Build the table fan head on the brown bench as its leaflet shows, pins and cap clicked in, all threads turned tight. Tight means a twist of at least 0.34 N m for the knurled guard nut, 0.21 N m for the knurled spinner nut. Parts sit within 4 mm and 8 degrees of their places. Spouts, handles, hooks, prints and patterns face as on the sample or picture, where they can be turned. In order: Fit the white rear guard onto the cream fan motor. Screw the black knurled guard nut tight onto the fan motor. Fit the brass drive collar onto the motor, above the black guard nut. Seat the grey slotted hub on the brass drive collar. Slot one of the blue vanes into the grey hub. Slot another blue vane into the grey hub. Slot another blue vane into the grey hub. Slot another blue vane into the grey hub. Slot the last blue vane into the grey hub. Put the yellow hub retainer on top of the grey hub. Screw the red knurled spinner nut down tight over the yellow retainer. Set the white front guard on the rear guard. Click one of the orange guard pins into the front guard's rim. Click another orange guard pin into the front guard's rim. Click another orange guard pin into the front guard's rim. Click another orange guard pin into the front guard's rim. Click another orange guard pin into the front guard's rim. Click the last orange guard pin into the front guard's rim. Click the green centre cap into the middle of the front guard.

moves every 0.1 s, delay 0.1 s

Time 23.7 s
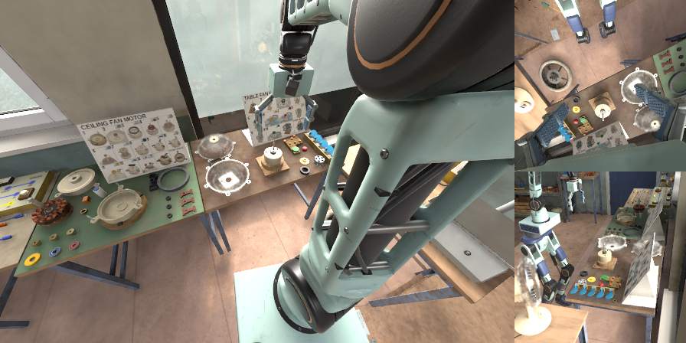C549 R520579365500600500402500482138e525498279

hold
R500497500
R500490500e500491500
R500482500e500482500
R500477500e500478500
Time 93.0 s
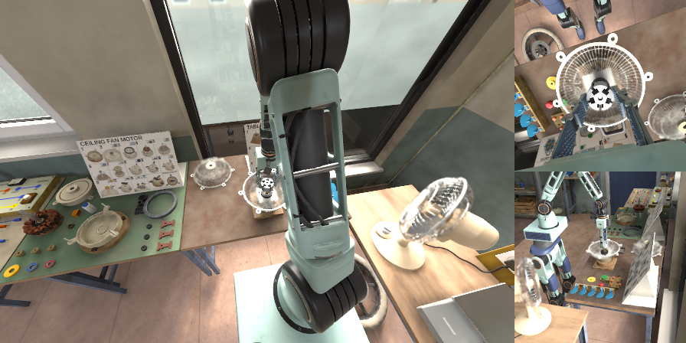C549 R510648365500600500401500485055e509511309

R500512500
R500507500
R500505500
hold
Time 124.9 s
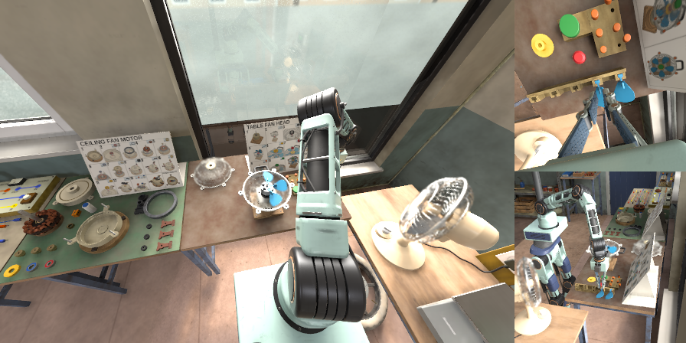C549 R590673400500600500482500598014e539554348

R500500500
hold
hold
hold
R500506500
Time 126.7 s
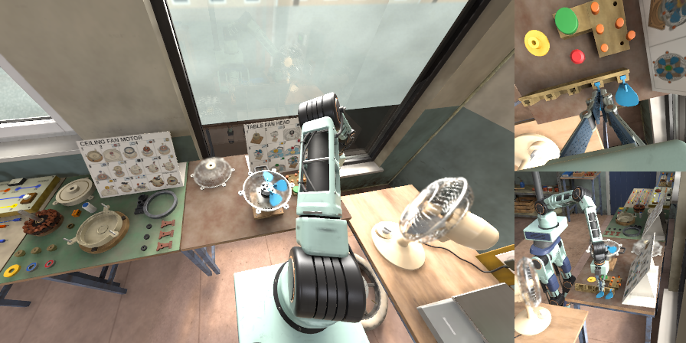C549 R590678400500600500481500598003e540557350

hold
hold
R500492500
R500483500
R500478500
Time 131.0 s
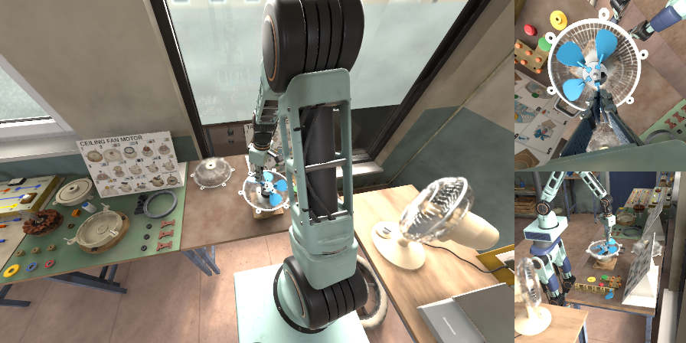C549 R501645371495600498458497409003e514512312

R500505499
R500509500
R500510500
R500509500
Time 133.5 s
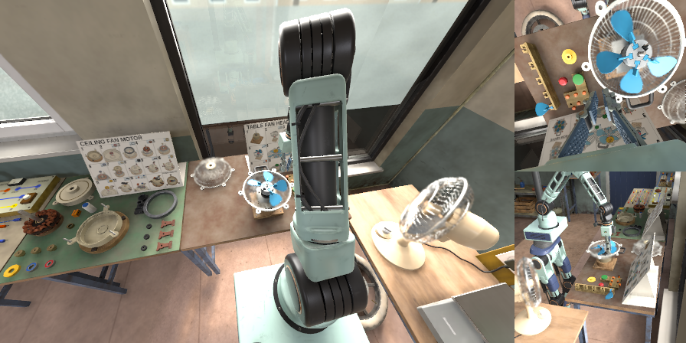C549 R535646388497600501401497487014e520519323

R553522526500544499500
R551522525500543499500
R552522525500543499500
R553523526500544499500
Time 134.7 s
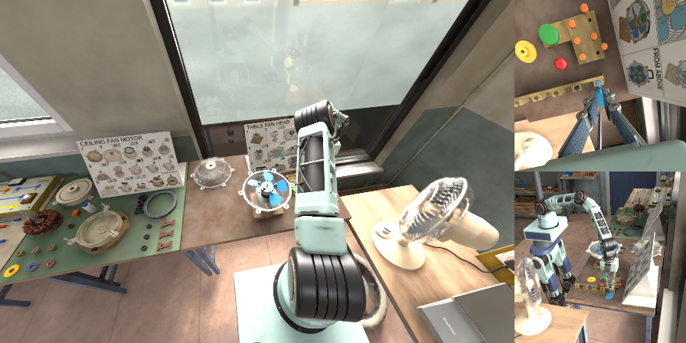C549 R587672413500600500481500598014e539563352

R500501500
hold
hold
hold
R500505500
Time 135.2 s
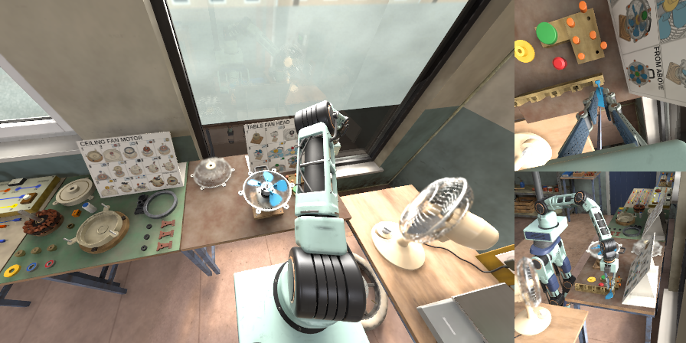C549 R587673414500600500481500598014e539563352

R500511500
R501512501
R501509501
R500506500
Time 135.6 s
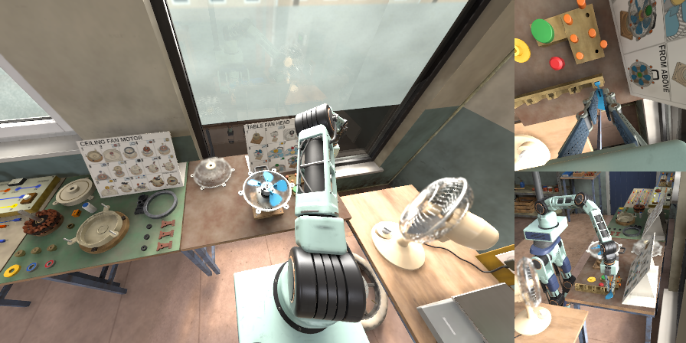C549 R587677414500600500481500598014e540566352

R499504500
hold
hold
R500500500500500500486
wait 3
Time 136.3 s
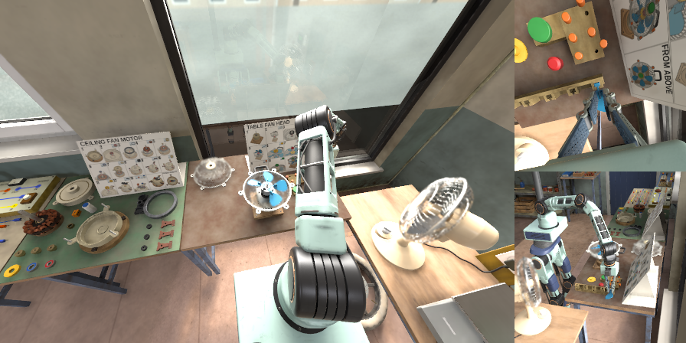C549 R587678414500600500481500598014e540567353

hold
hold
hold
hold
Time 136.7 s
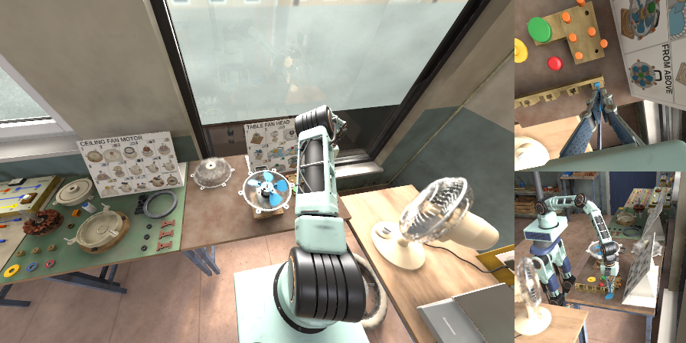C549 R587678414500600500481500598003e540567353

hold
hold
R500491500
R500482500
R500476500
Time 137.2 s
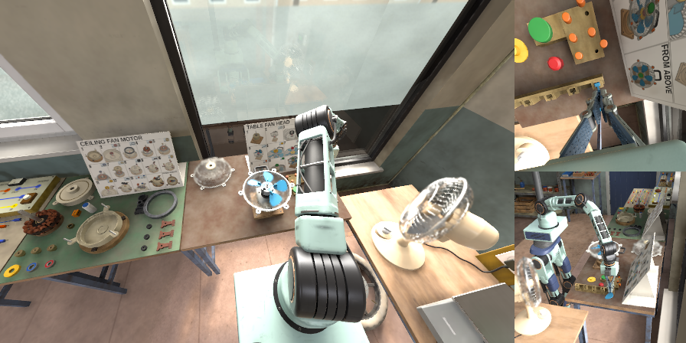C549 R587677414500600500481500598003e540566352

R497475498500496500500
R487473491500483500500e486472492
R475471483499468500500e479462487
R467471478499457500500e479456482
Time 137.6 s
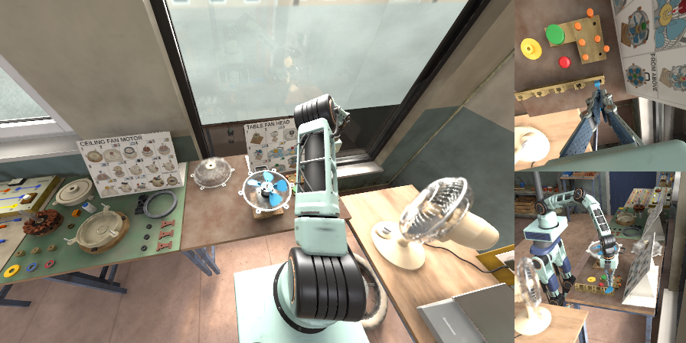C549 R585666412500600501470499595003e537557350

R462474476499451500500
R461477475499449500500
R461478474499449500500
R461479474499449500500
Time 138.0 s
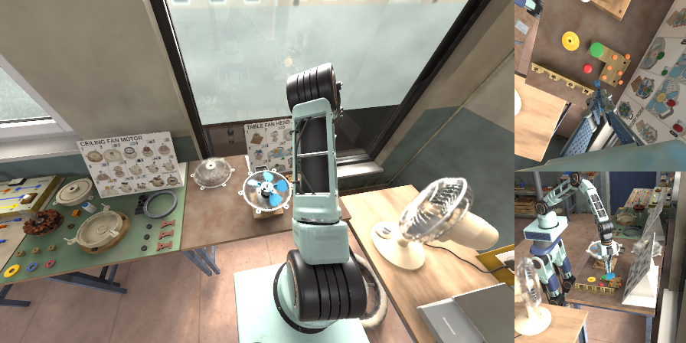C549 R569655402501600501415500553003e528537340

R461479475499449500500
R461479475499450501500
R461479475499449501500
R461479475499449501500
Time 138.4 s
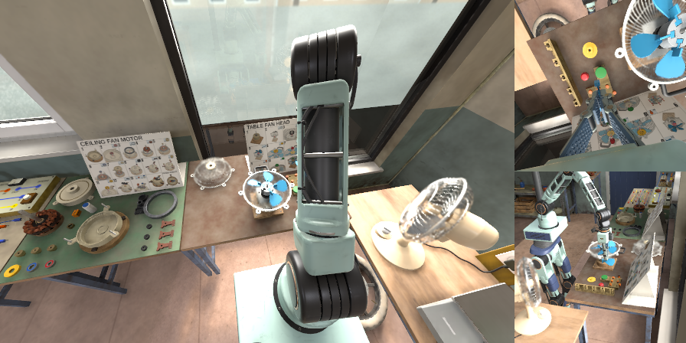C549 R552645390500600502402501479003e526521326

R461478475499449501500
R461478474499449501500
R461479474499450501500
R461480475499450501500e496485470
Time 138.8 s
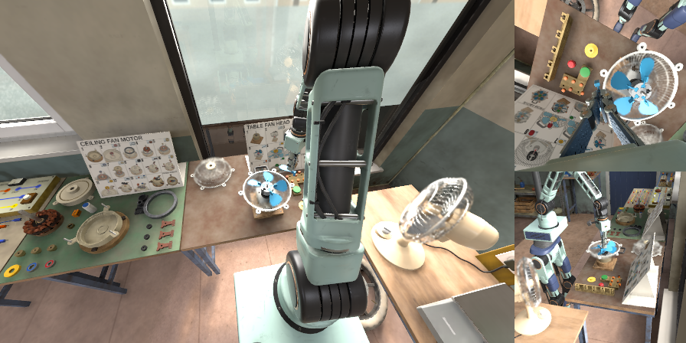C549 R535636379499600501446500416003e526510311

R461480475499449501500
R461484476499450501500
R464491477499453501500
R467502479499458501500
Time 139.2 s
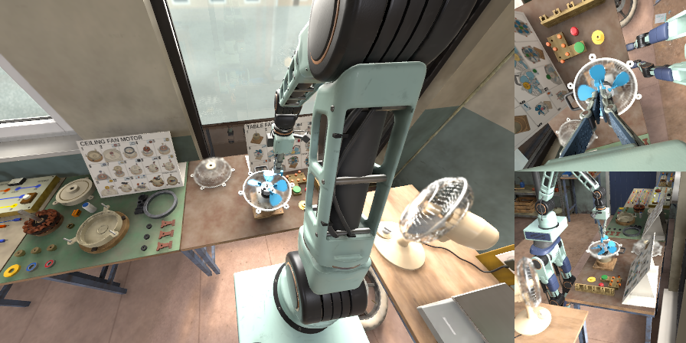C549 R517627368498600500519500402003e524504299

R472512482499464501500
R480523487500474501500
R487529492500484501500
R493527496500491501500
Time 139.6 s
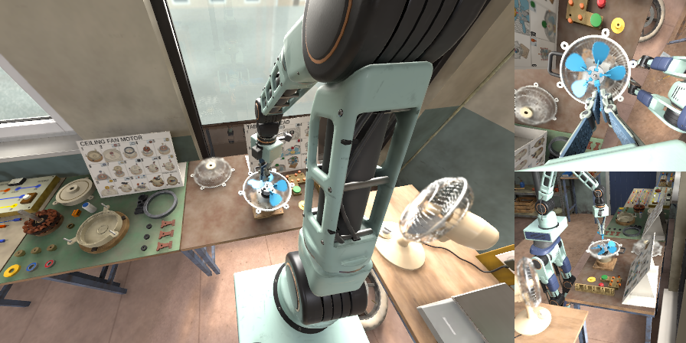C549 R506632360498600498567500426003e523504298

R498520499
R500513499500499500500
R500508499
R500504500
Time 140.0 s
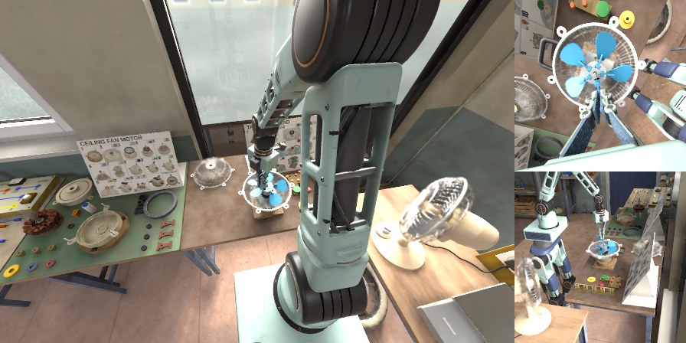C549 R504641358498600498573500432003e522506304

hold
hold
hold
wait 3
R500503502498501499500
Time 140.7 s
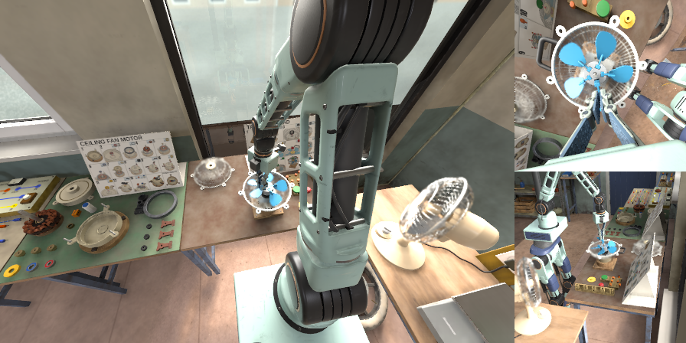C549 R504642358498600498574500432003e522507305

R500506502496501499500
R499507502
R500506501
hold
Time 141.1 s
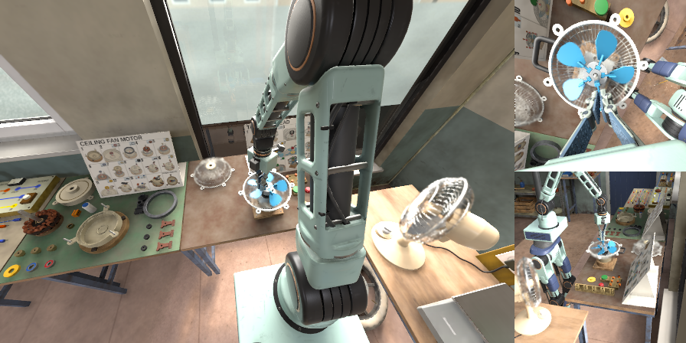C549 R503644359499600494573496432003e521509308

hold
R500500500
hold
R500501500
R500505500
R500509500
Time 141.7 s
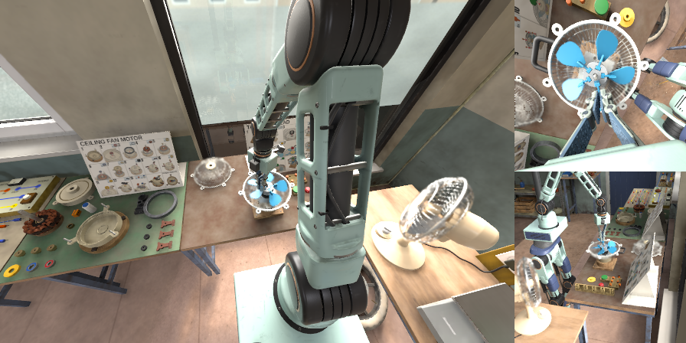C549 R504645359499600494573497432003e521509309

R500510500
R500508500
R500506500
R500504500
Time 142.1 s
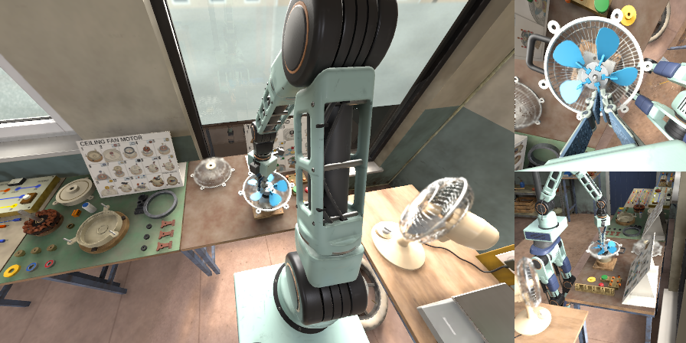C549 R504649359499600494573497432003e521510311

R500502500
hold
hold
R500501500499500500510
R500501500499500500508
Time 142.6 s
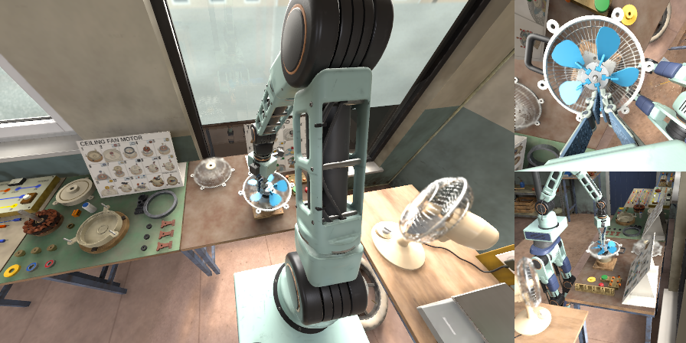C549 R504650359499600494573497432003e520511312

hold
hold
R501493500500501500500
R502483500500502500500
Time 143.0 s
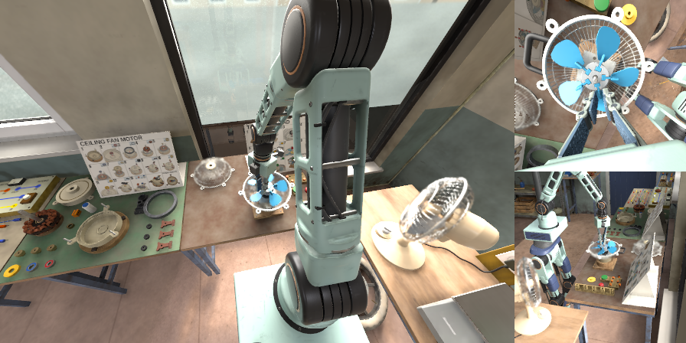C549 R504650359499600493573496432014e520511313

R510474501501510500524
R522470502501523500500
R535476503501535499500
R545491504501544499500
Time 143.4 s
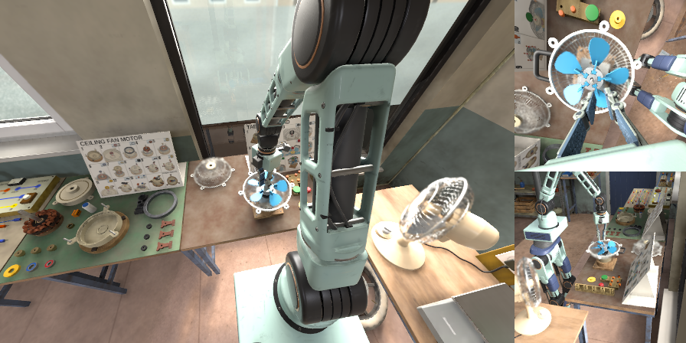C549 R509640360498600495560497420028e523507305

R550504505501549499500
R552513505501551498500e505504509
R551518505501551498500e503507516
R551521505500551498500e504510521
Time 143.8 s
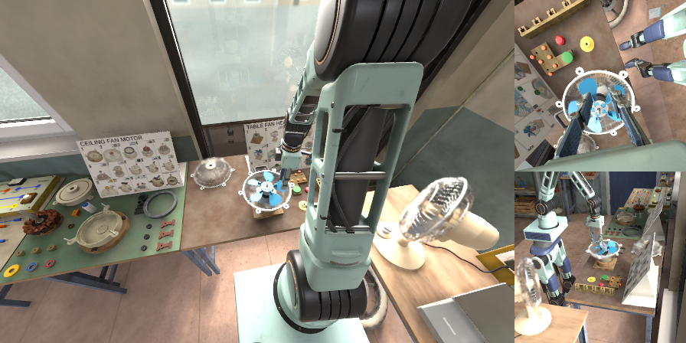C549 R529640362497600498492498400038e527506304

R549526504500548498500
R546534504500544497500
R537541504500536498500
R527545503500527498500
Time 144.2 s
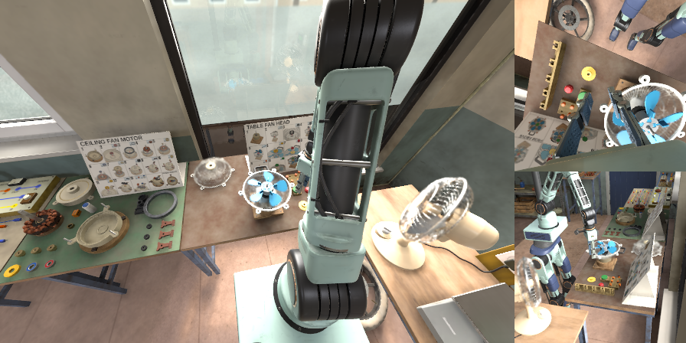C549 R551652364498600500427499432038e530513316

R517545501500517498500
R508543501501508499500
R503536500501504500500
R501526500
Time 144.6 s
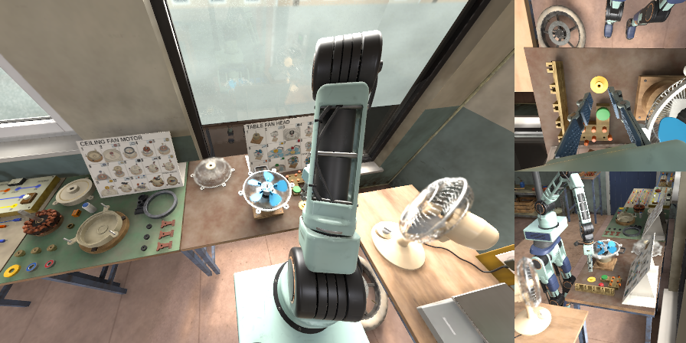C549 R559671365500600499410500456038e536525330

R500516500
R499509500
R500504500
hold
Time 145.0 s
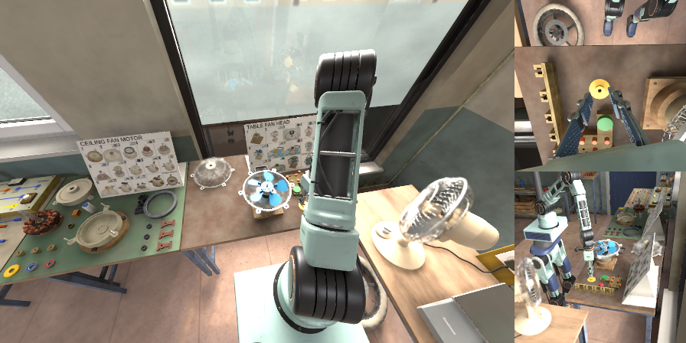C549 R559680365500600500410500457038e539531335

hold
hold
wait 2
R500508500
R500516500
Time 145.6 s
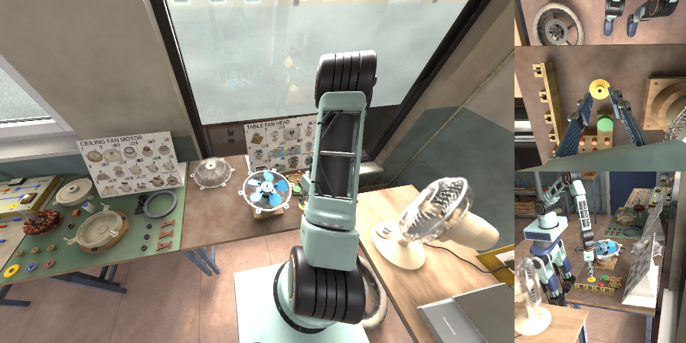C549 R560680365500600500410500457038e539531335

R500517499
R501513500
R501509500
R500506500
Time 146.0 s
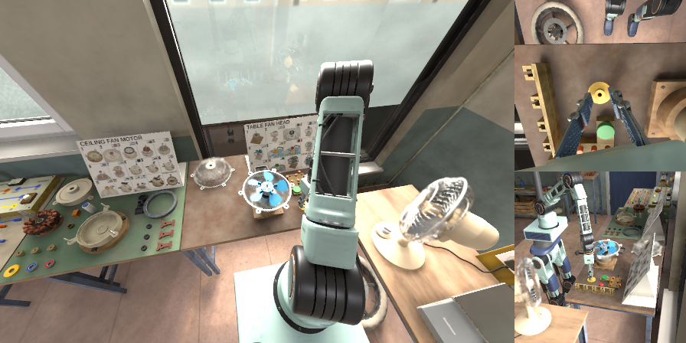C549 R560687364500600500410500457038e542535338

hold
hold
R500500500500500500462
hold
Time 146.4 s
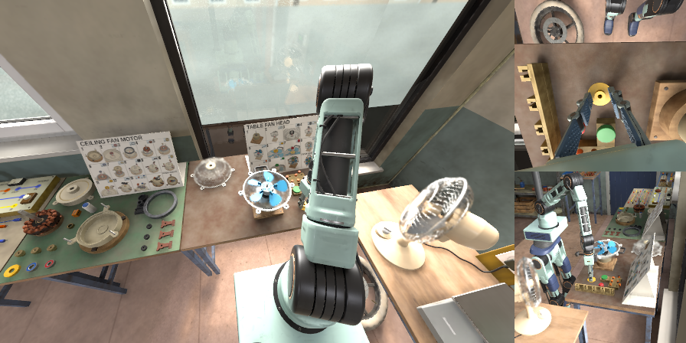C549 R560688364500600500410500457038e542536339

hold
hold
hold
hold
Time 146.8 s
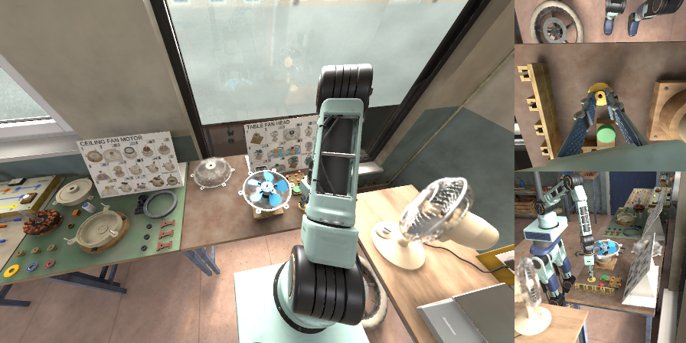C549 R560688364500600500410500457022e542537339

hold
hold
R500489500
R500475500
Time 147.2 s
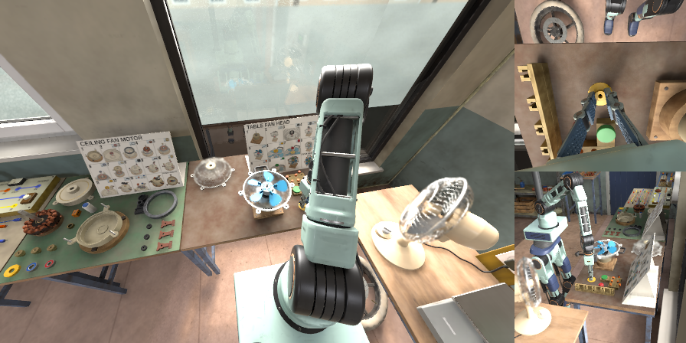C549 R560688364500600500410500457021e542537338

R500459500
R500448500e477466473
R498440500
R493437501
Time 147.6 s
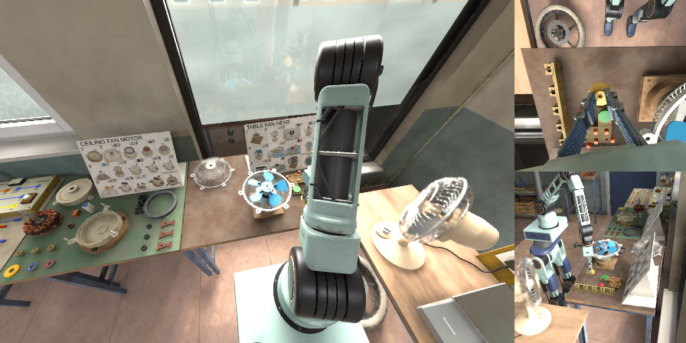C549 R560668364500600501410500457021e536525330

R483442500499503500500
R471447501499505500500
R456461501499506499500
R445474502499508500500
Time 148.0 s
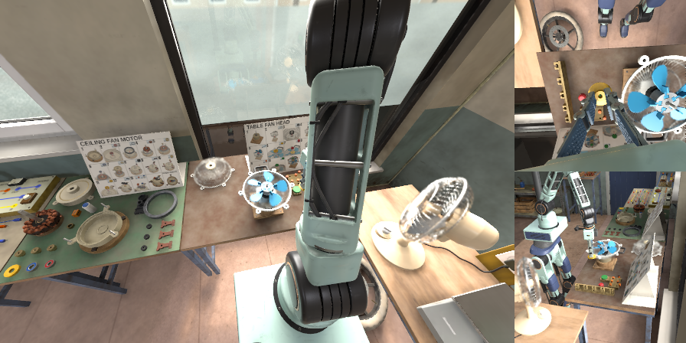C549 R550644365500600501408500462021e526511313

R439487502499509500500
R438495503500510501500
R444500502500509501500
R454502502500507501500
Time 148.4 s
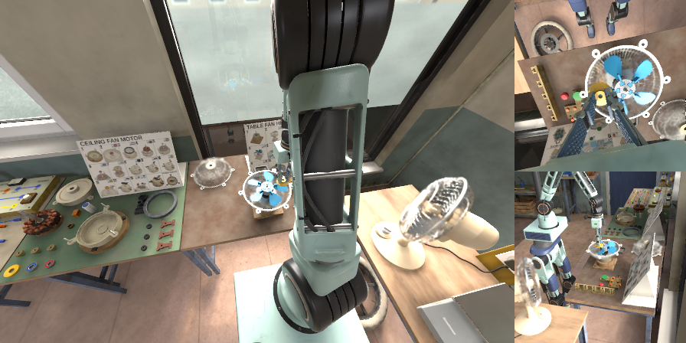C549 R524639365500600500403500475021e515507304

R467503501500505501500
R479503501500503501500
R489503501
R494503500
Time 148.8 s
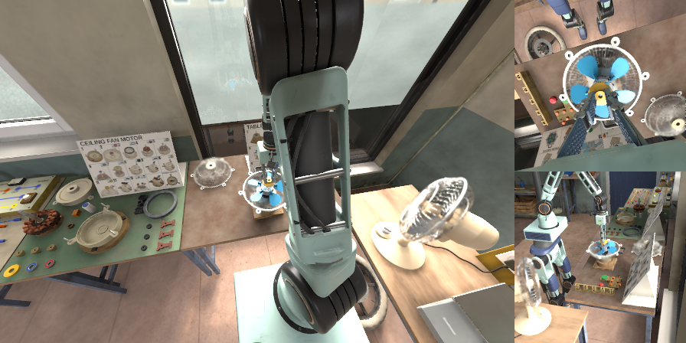C549 R511640366500600500402500481021e509508304

R498502500
hold
R500500500500501500500
R500500500
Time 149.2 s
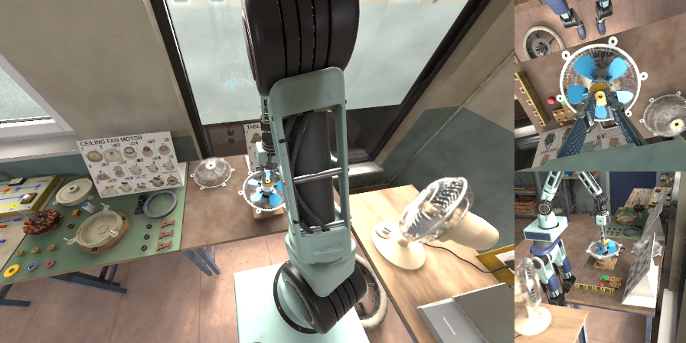C549 R511641366499600500402499481021e509509304

hold
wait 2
R500503500
R500506500
R500507500
